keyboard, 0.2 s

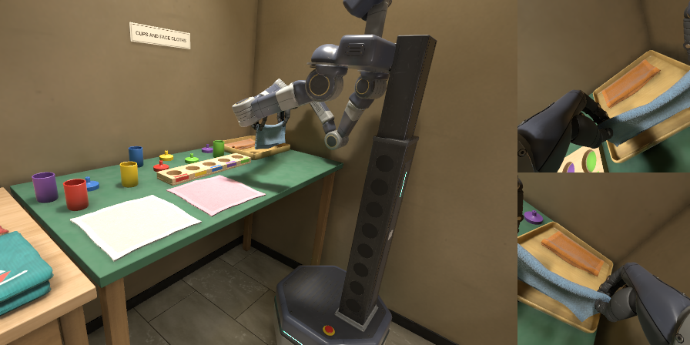R 148 260 1600, -7 100 1, -76 -6 64, 4, tips 15 35 124, 21 54 126, 4 53 126, -12 47 121, -28 50 110. L 19 260 1445, -2 100 7, 77 6 -64, 5, tips 15 -34 125, 21 -54 126, 4 -54 126, -12 -47 122, -28 -49 109. Base. Camera 417, 2 33 94, 100 -7 0

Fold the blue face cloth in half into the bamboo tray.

R> d2 f13 s2 k1 l1 x4 L> d2 f13 s1 k1 l1 x5
